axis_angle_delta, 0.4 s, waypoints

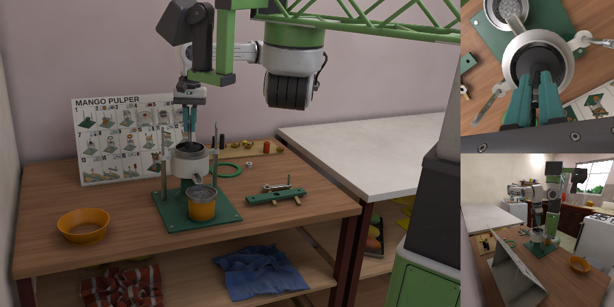R 667 -12 248, -10 12 -99, 80 60 -1, 11. Base. Camera -175 910 703, 55 -74 -40, -79 -61 4

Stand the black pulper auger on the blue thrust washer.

position: 0.0 0.0 -0.2; rotation: 0.86 -0.10 -0.51 0.4; gripper: 2.6
base: 0.0 0.0 0.0
